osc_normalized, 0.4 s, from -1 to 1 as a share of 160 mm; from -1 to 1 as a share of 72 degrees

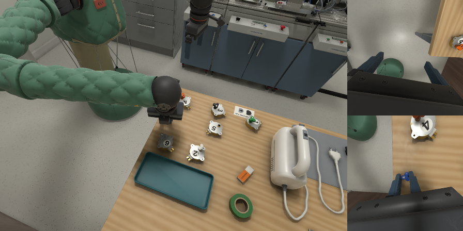R 826 -444 23, -11 23 -97, 91 41 -1, 21. L 767 -124 125, 0 0 -100, 0 -100 0, 110. Camera 1015 -766 560, -26 53 -81, 86 50 5

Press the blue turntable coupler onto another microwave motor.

[0.036, 0.018, 0.197, 0.001, -0.005, -0.134, 1.00, 0.000, 0.000, 0.000, 0.000, 0.000, 0.000, -1.00]
